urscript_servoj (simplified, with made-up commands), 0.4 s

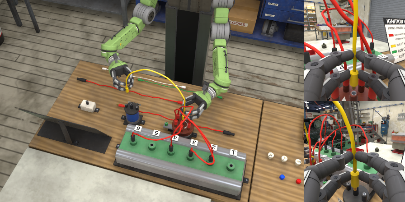R joints 17 -26 52 66 107 -67 21, 598 -138 1038, 77 64 0, 64 -77 -1, 1, tips 19 -8 145, 18 9 145, -18 12 145, -18 -11 145. L joints 14 -16 36 65 108 -51 6, 634 153 978, 86 -50 -1, -50 -86 0, 2, tips 19 9 145, 18 -9 145, -18 -12 146, -18 12 146. Torso joints 766. Base. Camera 1538 307 2252, -58 -20 -79, -30 95 -2
right: servoj([0.3049, -0.4532, 0.9073, 1.1509, 1.8661, -1.1751, 0.3702])
right: rq_move(253)
right: set_thumb([0.019, -0.008, 0.145])
right: set_index([0.018, 0.009, 0.145])
right: set_middle([-0.018, 0.012, 0.145])
right: set_ring([-0.018, -0.011, 0.145])
left: servoj([0.2379, -0.2830, 0.6293, 1.1358, 1.8887, -0.8950, 0.1127])
left: rq_move(252)
left: set_thumb([0.019, 0.009, 0.145])
left: set_index([0.018, -0.009, 0.145])
left: set_middle([-0.018, -0.012, 0.146])
left: set_ring([-0.018, 0.012, 0.146])
set_torso([0.766])
set_base([0.000, 0.000, 0.0000])

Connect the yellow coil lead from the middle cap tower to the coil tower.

right: rq_move(255)
right: set_thumb([0.019, 0.021, 0.126])
right: set_index([0.018, -0.032, 0.114])
right: set_middle([-0.018, -0.032, 0.113])
right: set_ring([-0.018, 0.033, 0.113])
left: servoj([0.2364, -0.2628, 0.5988, 1.1169, 1.9188, -0.8965, 0.0726])
left: rq_move(255)
left: set_thumb([0.019, -0.016, 0.130])
left: set_index([0.018, 0.026, 0.121])
left: set_middle([-0.018, 0.026, 0.122])
left: set_ring([-0.018, -0.027, 0.121])
set_base([0.000, 0.000, -0.0001])
